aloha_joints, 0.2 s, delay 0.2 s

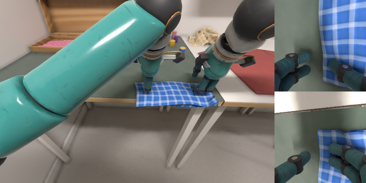R joints 101 44 -117 100 49 -44 -83, 543 -125 25, 47 5 -88, -87 -12 -47, 27, tips 0 -24 145, 12 21 146, -12 20 146. L joints 42 4 -29 93 -3 -96 47, 522 39 27, 47 7 -88, -87 -11 -47, 28, tips 0 23 145, 12 -22 147, -12 -22 147. Torso joints 468. Base. Head 10 42. Camera 190 15 265, 73 13 -67, 18 -98 0
[0.740, 0.064, -0.513, 1.618, -0.052, -1.683, 0.817, 0.22, 0.000, 0.023, 0.145, 0.012, -0.022, 0.147, -0.012, -0.022, 0.147, 1.756, 0.762, -2.042, 1.737, 0.855, -0.764, -1.452, 0.22, 0.000, -0.024, 0.145, 0.012, 0.021, 0.146, -0.012, 0.020, 0.146, 0.468, 0.000, 0.000, 0.000, 0.176, 0.732]

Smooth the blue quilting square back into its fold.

[0.705, 0.065, -0.542, 1.675, -0.068, -1.714, 0.835, 0.29, 0.000, 0.031, 0.147, 0.012, -0.022, 0.147, -0.012, -0.023, 0.146, 1.750, 0.788, -2.037, 1.809, 0.801, -0.803, -1.400, 0.25, 0.000, -0.024, 0.145, 0.012, 0.023, 0.147, -0.012, 0.025, 0.147, 0.468, 0.000, 0.000, 0.000, 0.176, 0.733]
